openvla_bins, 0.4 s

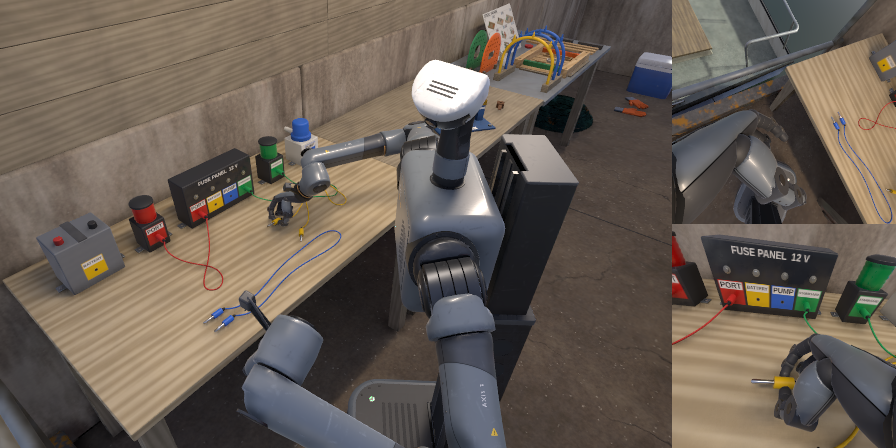R -191 -2 1430, -32 91 26, -56 -40 73, 3, tips 16 32 107, 25 57 109, 6 45 63, -14 43 56. L -105 215 794, 16 -10 98, 58 -79 -18, 48, tips 17 -2 124, 28 -90 125, 6 -44 75, -13 -40 66. Base. Camera 898, 0 -79 -61

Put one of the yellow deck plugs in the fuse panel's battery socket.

103 119 123 101 188 166 0 129 133 125 127 124 125 128 128 128 128 128 128 128 128 128 128 128 128 129 128 128 128 128 128 128 128 128 128 128 128 128 128 128 128
